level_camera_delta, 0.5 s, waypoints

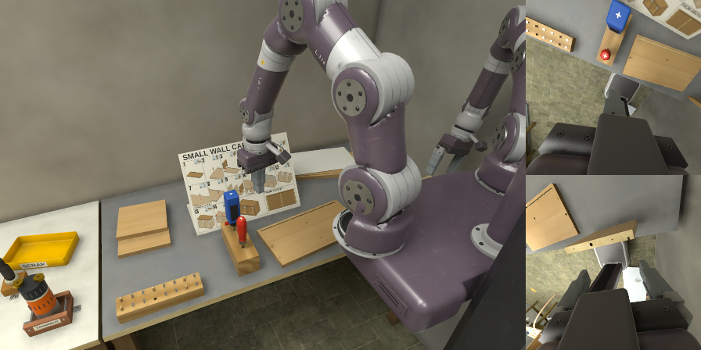R 584 622 904, -26 96 -13, 90 29 32, 90. L -20 531 706, 0 100 0, 82 0 57, 0. Base. Camera 1659, -1 57 82, 100 2 0

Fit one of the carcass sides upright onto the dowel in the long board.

R500500500501500501500 L500500500500500500500 B483506500
